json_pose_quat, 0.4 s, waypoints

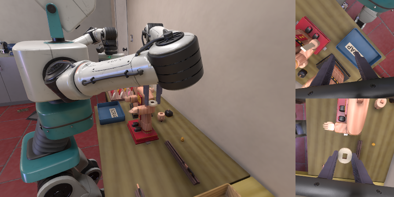R 341 -241 249, -1 -1 -100, 96 -27 -1, 39. L 304 76 237, 0 0 -100, -65 76 0, 57. Base. Camera -1 -704 518, 52 75 -41, 83 -56 1
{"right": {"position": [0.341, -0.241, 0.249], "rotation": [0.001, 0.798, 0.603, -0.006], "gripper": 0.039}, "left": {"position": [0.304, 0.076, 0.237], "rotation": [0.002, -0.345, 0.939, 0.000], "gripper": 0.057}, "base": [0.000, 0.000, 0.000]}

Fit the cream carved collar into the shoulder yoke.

{"right": {"position": [0.380, -0.142, 0.301], "rotation": [0.001, 0.789, 0.615, -0.002], "gripper": 0.029}, "left": {"rotation": [0.002, -0.345, 0.939, -0.001]}}
